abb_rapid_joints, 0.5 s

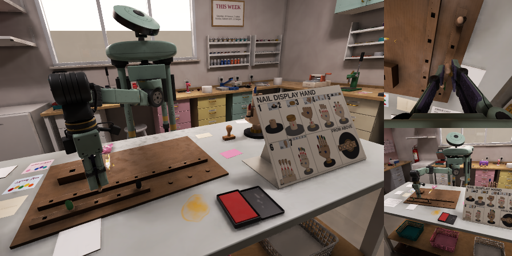R joints 56 100 -84 66 -83 101 -97, 799 -242 95, -3 0 -100, 95 31 -3, 15. Torso joints 610. Base. Camera 1282 -126 378, -89 31 -34, 34 94 -6
MoveAbsJ [56.2,100.4,-84.0,66.2,-82.8,101.3,-97.1], vmax, fine, tool0;
g_MoveTo 14.7;
Set_torso [610.3];
Set_base [0.0,0.0,0.0];

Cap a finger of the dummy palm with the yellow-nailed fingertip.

MoveAbsJ [55.0,104.1,-79.7,80.8,-76.6,103.7,-80.2], vmax, fine, tool0;
g_MoveTo 0.1;
